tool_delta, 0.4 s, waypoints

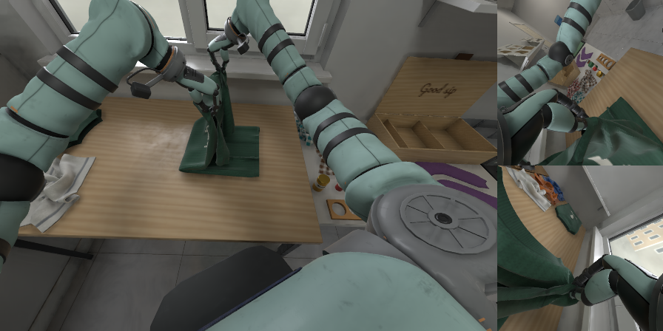R -85 268 595, -1 98 21, -97 -6 24, 0, tips 12 31 104, 18 39 104, 3 40 106. L -89 268 364, 1 99 17, -99 3 -15, 0, tips 13 -35 105, 18 -46 105, 3 -43 106. Base. Head -26 49. Camera 1383, 4 81 59, 100 -5 0

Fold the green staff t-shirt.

R501455551494503498500t506539477i496476484m502485490 L517460553500499503501t505458474i498524487m501514492 B500500500
